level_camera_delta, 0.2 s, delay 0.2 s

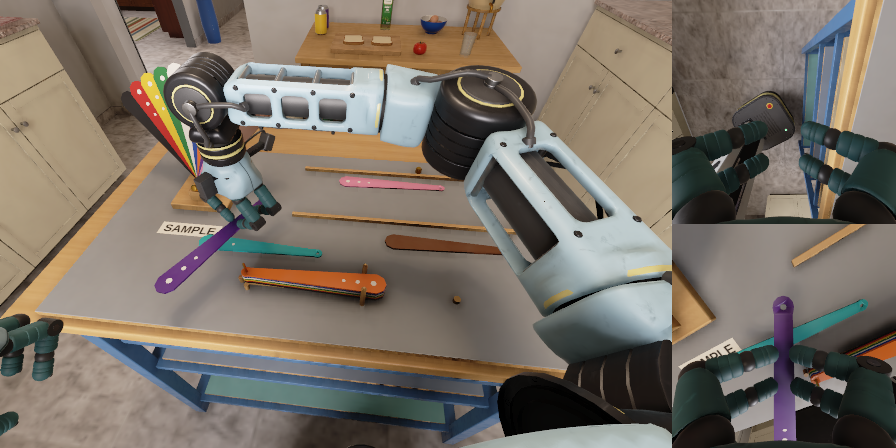R -152 379 353, 0 100 0, 83 0 -55, 8, tips 19 -12 109, 19 12 109, -19 14 109, -19 -14 109. L -339 370 83, 0 100 0, 13 0 99, 28, tips 19 22 109, 19 -22 109, -19 -22 109, -19 22 109. Head -24 48. Camera 458, 0 74 67, 100 0 0

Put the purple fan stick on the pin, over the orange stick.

R527500466499403500492t500503498i500494496m500494496r500507496 L500500500500500500501t500500500i500500500m500500500r500500500
